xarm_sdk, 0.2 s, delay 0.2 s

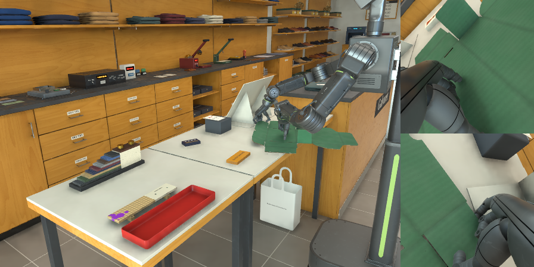R 614 -107 818, -17 -13 -98, 82 54 -21, 27, tips 13 11 91, 13 67 91, 5 36 61, -8 34 56, -18 33 50. L 417 27 810, 0 3 -100, -21 98 3, 63, tips 13 10 103, 10 -94 101, 5 -37 62, -8 -34 56, -18 -33 50. Base. Camera -145 1663 1372, 54 -78 -31, -83 -56 -3
right.set_servo_cartesian([614.5, -106.6, 818.0, -168.0, 0.7, 123.5])
right.set_gripper_position(290)
right.move_thumb(12.9, 11.3, 90.6)
right.move_index(13.4, 66.7, 91.3)
right.move_middle(4.7, 35.9, 61.4)
right.move_ring(-8.4, 33.6, 55.7)
right.move_little(-18.1, 33.0, 50.1)
left.set_servo_cartesian([417.5, 27.4, 809.5, 178.5, 0.3, -167.8])
left.set_gripper_position(668)
left.move_thumb(13.1, 10.4, 102.5)
left.move_index(10.4, -94.2, 101.3)
left.move_middle(4.8, -36.8, 62.1)
left.move_ring(-8.3, -33.6, 55.6)
left.move_little(-18.1, -33.0, 50.3)
base.move(0.0, 0.0, 0.0)

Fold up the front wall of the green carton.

right.set_servo_cartesian([603.0, -140.9, 816.4, -168.1, 0.6, 115.0])
right.set_gripper_position(260)
right.move_thumb(13.0, 11.3, 90.6)
right.move_index(14.4, 62.4, 88.8)
right.move_middle(5.3, 36.9, 63.1)
right.move_ring(-8.5, 33.7, 56.4)
right.move_little(-17.9, 33.0, 50.7)
left.set_servo_cartesian([416.9, 28.1, 805.2, 178.5, 0.3, -167.2])
left.set_gripper_position(594)
left.move_thumb(15.9, 6.9, 103.3)
left.move_index(9.1, -90.8, 102.0)
left.move_middle(4.8, -36.0, 62.2)
left.move_ring(-8.3, -33.7, 55.5)
left.move_little(-17.9, -33.0, 50.3)
